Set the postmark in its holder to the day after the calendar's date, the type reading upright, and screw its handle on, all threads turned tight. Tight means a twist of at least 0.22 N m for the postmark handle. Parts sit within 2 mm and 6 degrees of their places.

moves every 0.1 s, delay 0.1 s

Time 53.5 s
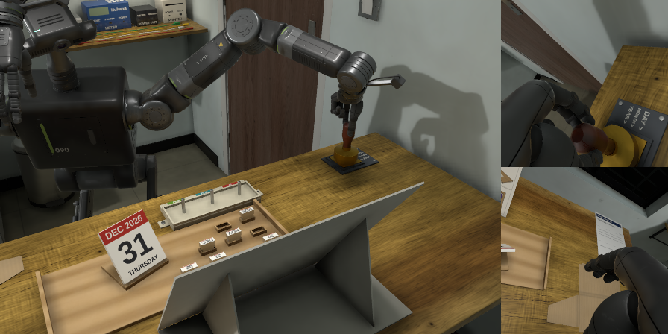C532 R393583441500600500512500401096t515488623i521606624m504606625r487607622l472604602e316564467 L567637521500600500473500404027t516474624i524433625m506432625r490460563l479460556e494573544

L499498501500557499500t500481495i499509498m500508498r500500497l500500498e478494551
L499498501500557500500t500479494i499510497m500508497l500500498
L499498502500557500500t500478494i498511497m500509497r500499497l500500498
L499498502500556500500l500499498
L499498502500555499500r500499498l500499498
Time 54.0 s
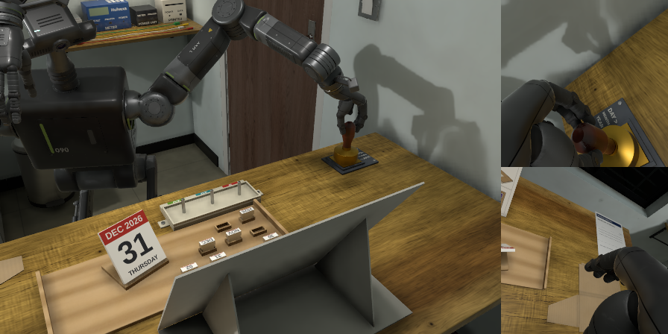C532 R393584441500600500512500401096t515488623i521606624m504606625r487607622l472604602e316564467 L566637521499600500405499468026t516474624i524433625m506432625r490460559l479460553e485576571

L499498502500554499500
L500498502500553499500
L500498502500552500500r500499499l500499499
L500498502500551500500
L500498502500552500500
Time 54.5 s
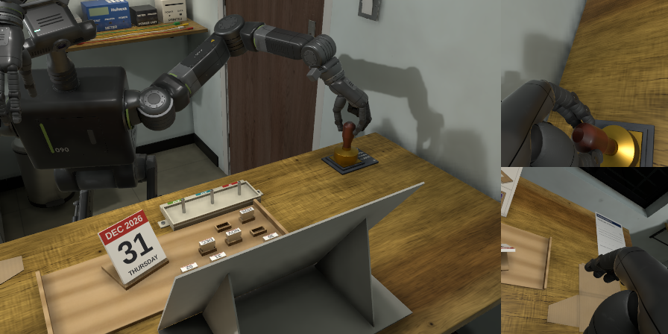C532 R393583441500600500512500401096t515488623i521606624m504606625r487607622l472604602e316564467 L566637521500600500417500555026t516473624i524433625m506432625r490459557l478458551e488598586

L500498502500555500500t499479494r499498499
L500498502500557500500
L500499501500557500500
L499499501499544501500
L499499500499523501500
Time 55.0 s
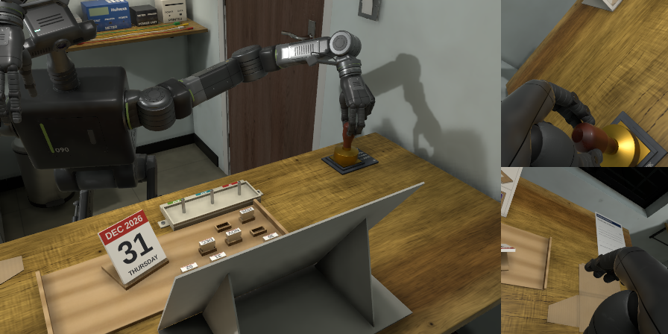C532 R394583441500600500512500401096t515488623i521606624m504606625r487607622l472604602e316564467 L566637522501600500494500600026t516473624i524433625m506432625r489457556l478458551e502612575

L499499501500507501500
hold
hold
L499498501500498500500t499485496i499508498m500507498
L499498501500496500500t500496499i500502499m500502499
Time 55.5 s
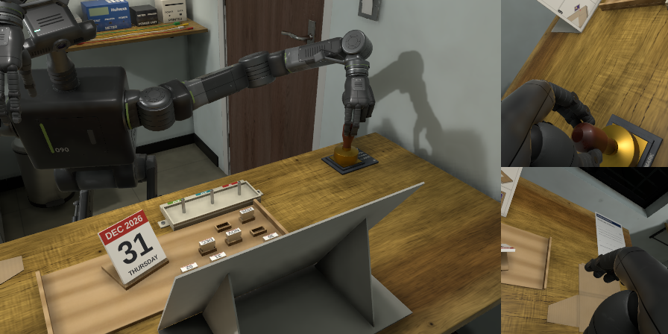C532 R393583441500600500512500401096t515488623i521606624m504606625r487607622l472604602e316564467 L566637521500600499506501600026t516473624i524433625m506432625r489457556l478458551e503613573

L499497501500489501500t500501500i500499500m500499500
L500497500500481501500t500501500i500499500m500499500
L499497500500467500500t500502500i499498500m500498500e481489525
L499497501500455500500t500502500i499498500m500498500
L497498501500448500500t500506500i500494500m500495500r500501502l500501501
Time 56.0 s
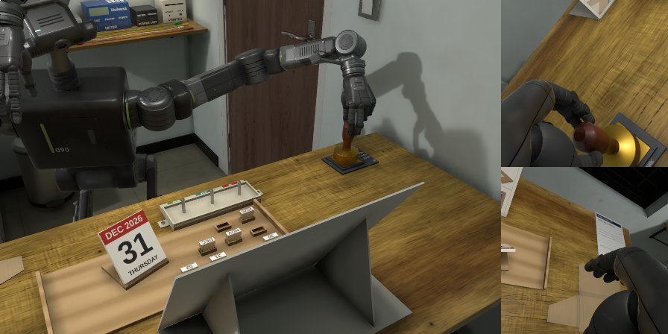C532 R394584441500600500512500401096t515488623i521606624m504606625r487607622l472604602e316564467 L567636521500600500472500596031t515476625i524430625m506429626r489457556l478458551e496609582

L498498500499446500500t500505500m500497500r500502504l501502503
L498499499499447499500i500497500r501503505l501502506
L499499499499448500500t500501500i500501500r500501506l500500504
L499499499499449500500i500501500l500500502
L499498499499449500500r500500504l500500502e498466475
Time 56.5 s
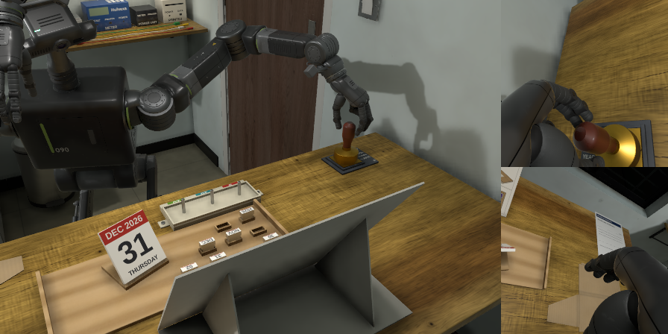C532 R393583441500600500512500401096t515488623i521606624m504606625r487607622l472604602e316564467 L566636522500600500407500538040t515481625i524426625m506426626r490460562l478460556e485587582

L499499499500449500500r500500502e513492478
L500499499499447500500r500500502e521500474
L500499500499446500500l501500501
L499498501500446500500
L498498500500447500500
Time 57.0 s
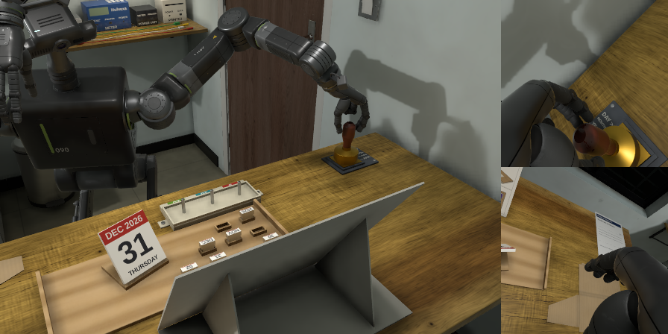C532 R394583441500600500512500401096t515488623i521606624m504606625r487607622l472604602e316564467 L566636522500600499412500452040t515481625i524426625m506426626r490460566l479460558e492581567

L499499500500448500500l500501501e520496451
L499500500500448500500
L499499501500447501500e519506450
L498500501500446501500e514504443
L499499501500447501500e509503437
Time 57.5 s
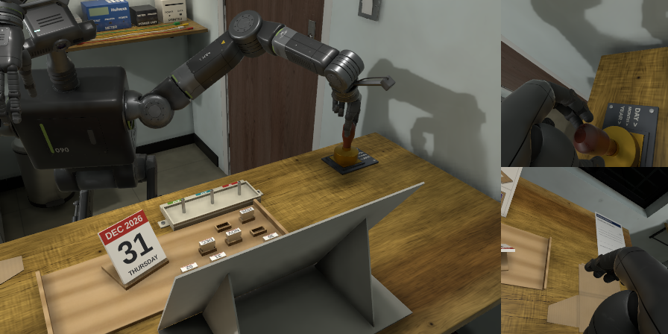C532 R394584441500600500512500401096t515488623i521606624m504606625r487607622l472604602e316564467 L566636522500600500484500401040t515481625i524426625m506426626r490460566l478461559e501581543

L499498500500462499500e506505452
L499497500500482499500
hold
hold
hold
